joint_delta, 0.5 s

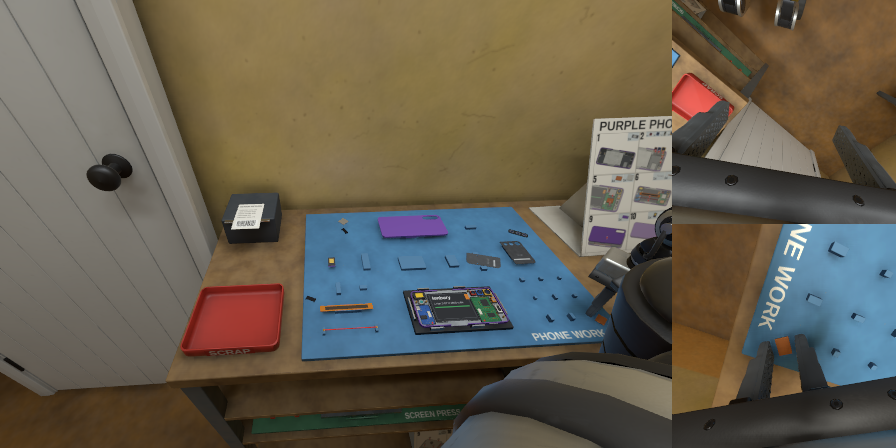R joints 73 129 -110 100 -84 55 -127, 71 -613 22, 0 0 -100, 100 6 0, 24. L joints 115 47 -80 124 -60 102 -97, 300 150 306, 0 0 -100, 0 100 0, 110. Torso joints 414. Base. Head -35 39. Camera 110 -49 478, 63 -44 -64, -57 -82 0

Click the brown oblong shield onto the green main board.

R500497496497499497500486 L500499500499500500501500 E501500
